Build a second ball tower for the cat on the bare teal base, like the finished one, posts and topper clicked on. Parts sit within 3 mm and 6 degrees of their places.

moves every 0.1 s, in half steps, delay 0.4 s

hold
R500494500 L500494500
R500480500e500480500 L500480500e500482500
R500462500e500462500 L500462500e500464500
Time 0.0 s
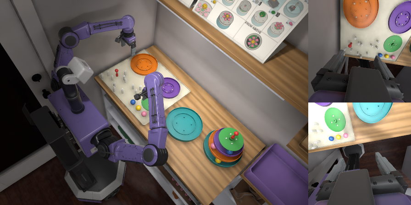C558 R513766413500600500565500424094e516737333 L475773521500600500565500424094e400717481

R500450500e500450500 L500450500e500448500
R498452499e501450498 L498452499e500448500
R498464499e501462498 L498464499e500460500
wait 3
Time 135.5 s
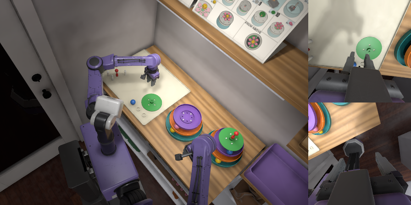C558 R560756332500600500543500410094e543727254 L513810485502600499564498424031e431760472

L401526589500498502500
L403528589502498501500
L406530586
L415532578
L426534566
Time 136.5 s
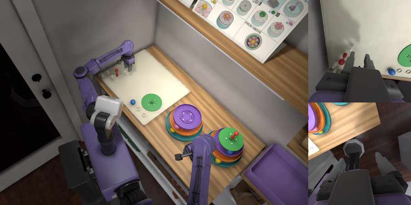C558 R560756332500600500543500410094e543727254 L473821521501600499565499424031e411776466

hold
hold
hold
L500516500
L500534500
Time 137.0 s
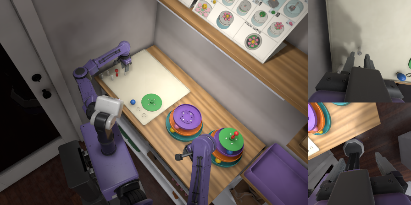C558 R560756332500600500543500410094e543727254 L468828526500600500565500424031e410778466

L498552500
L498554500
L498548500
L500534500
L500518500
L502508500
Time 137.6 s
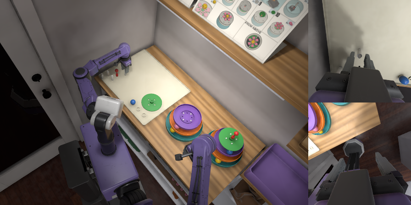C558 R560756332500600500543500410094e543727254 L468833526500600500565500424031e410778465

hold
L500500500500500500469
hold
hold
hold
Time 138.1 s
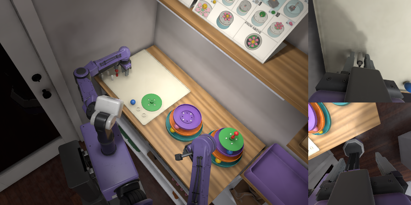C558 R560756332500600500543500410094e543727254 L468840526500600500565500424031e410778465

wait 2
L500490500
L501478498
L507460494
L515446486
L537436468
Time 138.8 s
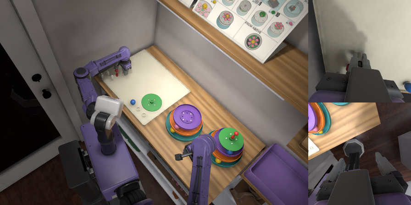C558 R560756332500600500543500410094e543727254 L468840526500600500565500424015e410778465

L559432448
L581436428
L591442419
L598448413
L599454411
